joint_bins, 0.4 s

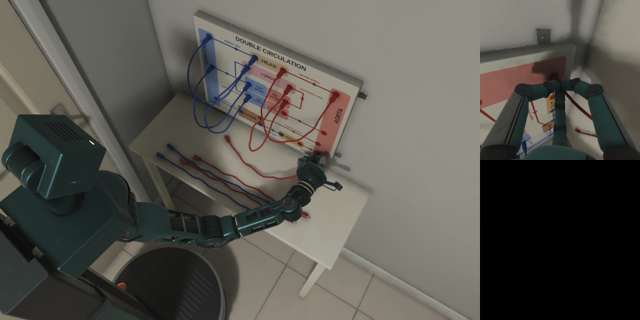R joints 36 31 74 -101 39 -43, 682 -217 120, 79 35 -50, -61 35 -71, 5, tips 0 -9 150, 10 6 152, -10 6 151. Torso joints 515. Base. Camera 30 -455 1262, 37 33 -87, 65 -76 -2

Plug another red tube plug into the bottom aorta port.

125 133 118 133 124 121 0 128 128 128 128 128 128 128 128 128 128 128 128 128
